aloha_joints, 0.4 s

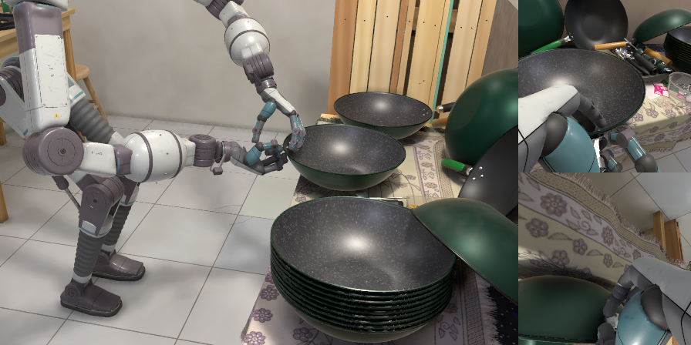R joints 39 27 -57 97 -70 -25 -61, 659 29 633, 88 22 42, 27 50 -82, 2, tips 24 42 133, 27 75 135, 9 54 93. L joints 74 51 -81 111 30 -34 87, 622 44 651, -12 -57 -81, -99 6 10, 96, tips 23 -1 153, 30 -115 154, 6 -121 155. Torso joints 394. Base. Camera 923 -1478 1347, -20 87 -46, 97 23 2
[1.293, 0.883, -1.406, 1.936, 0.522, -0.599, 1.517, 0.81, 0.023, -0.001, 0.153, 0.030, -0.115, 0.154, 0.006, -0.121, 0.155, 0.682, 0.467, -1.003, 1.685, -1.223, -0.440, -1.063, 0.02, 0.024, 0.042, 0.133, 0.027, 0.075, 0.135, 0.009, 0.054, 0.093, 0.394, 0.000, 0.000, 0.000]

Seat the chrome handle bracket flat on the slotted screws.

[1.195, 0.911, -1.344, 1.911, 0.363, -0.423, 1.507, 0.81, 0.023, -0.001, 0.153, 0.029, -0.116, 0.154, 0.006, -0.121, 0.155, 0.682, 0.467, -1.003, 1.685, -1.223, -0.440, -1.063, 0.02, 0.025, 0.042, 0.133, 0.027, 0.075, 0.135, 0.009, 0.054, 0.093, 0.394, 0.000, 0.000, 0.000]
